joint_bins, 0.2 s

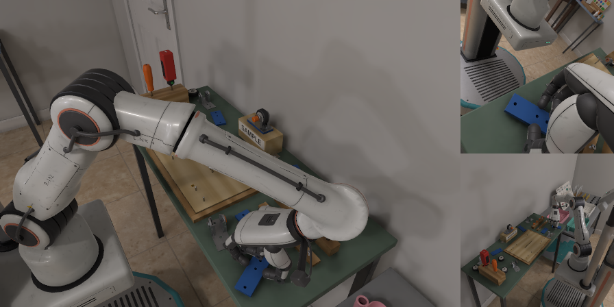R joints 42 32 85 -29 121 158, 427 -298 7, -1 0 -100, -45 89 0, 17, tips 24 39 155, 24 94 156, 9 61 96, -14 57 85, -30 57 77. Torso joints 356. Base. Camera 185 -621 665, 39 68 -62, 85 -52 -3

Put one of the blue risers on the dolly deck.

128 126 125 123 137 124 5 127 129 128 129 128 127 128 128 126 128 128 126 128 128 127 128 128 128 128
